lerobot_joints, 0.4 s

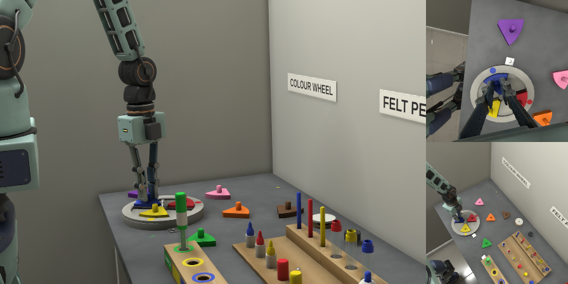R joints -51 42 -11 121 19 19 88, 335 265 853, 1 -1 -100, 89 45 0, 19. Torso joints 436. Base. Camera 119 -1057 1239, 27 94 -20, 96 -29 -5
{"j1.pos": -50.9, "j2.pos": 42.3, "j3.pos": -10.6, "j4.pos": 120.7, "j5.pos": 19.4, "j6.pos": 18.6, "j7.pos": 87.6, "grip.pos": 13, "t1.pos": 435.6, "forward.pos": 0.0, "left.pos": 0.0, "turn_left.pos": 0.0}

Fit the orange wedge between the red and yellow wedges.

{"j1.pos": -51.0, "j2.pos": 41.7, "j3.pos": -10.8, "j4.pos": 120.9, "j5.pos": 19.4, "j6.pos": 18.9, "j7.pos": 87.6, "grip.pos": 22, "t1.pos": 435.7, "forward.pos": -0.1, "left.pos": -0.1, "turn_left.pos": 0.0}
